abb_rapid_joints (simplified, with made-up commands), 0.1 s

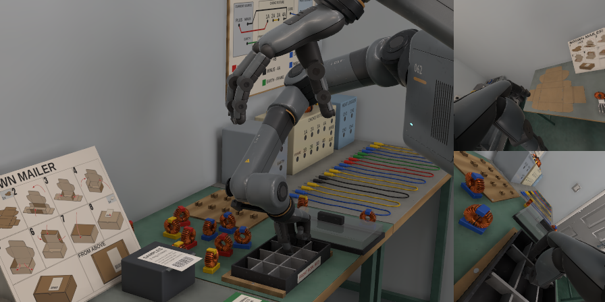R joints 46 63 -83 100 -107 99 -2, 308 -283 22, -16 1 -99, -62 -78 9, 1, tips 17 37 123, 24 55 125, 6 55 124, -14 43 56. L joints 19 90 17 123 87 -90 38, 493 352 503, 0 0 -100, -100 0 0, 96, tips 17 13 122, 29 -106 123, 6 -107 125, -18 -107 121. Torso joints 737. Base. Camera 690 1203 687, -14 -95 -27, -99 14 1
T_ROB_R: MoveAbsJ [45.8,62.6,-82.7,99.7,-107.3,99.4,-1.9], v10, fine, tool0;
T_ROB_R: g_MoveTo 0.8;
T_ROB_R: Set_thumb [16.7,37.4,122.5];
T_ROB_R: Set_index [24.2,54.7,124.8];
T_ROB_R: Set_middle [5.6,54.8,123.7];
T_ROB_R: Set_ring [-13.6,43.0,56.2];
T_ROB_L: MoveAbsJ [19.3,89.9,16.8,123.2,86.9,-90.1,38.2], v10, fine, tool0;
T_ROB_L: g_MoveTo 96.0;
T_ROB_L: Set_thumb [16.8,12.6,122.0];
T_ROB_L: Set_index [29.1,-106.0,123.5];
T_ROB_L: Set_middle [5.6,-106.9,124.6];
T_ROB_L: Set_ring [-18.0,-107.0,121.0];
Set_torso [737.4];
Set_base [0.0,0.0,0.0];

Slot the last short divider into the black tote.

T_ROB_R: MoveAbsJ [46.4,64.0,-82.2,101.6,-106.4,100.4,-1.7], v80, fine, tool0;
T_ROB_R: g_MoveTo 5.2;
T_ROB_R: Set_thumb [16.7,34.4,122.5];
T_ROB_R: Set_index [24.2,58.2,124.8];
T_ROB_R: Set_middle [5.6,58.4,123.7];
T_ROB_R: Set_ring [-13.5,43.0,56.1];
T_ROB_L: MoveAbsJ [19.2,89.9,16.9,123.2,86.9,-90.1,38.2], v10, fine, tool0;
Set_base [-0.1,-0.1,0.0];
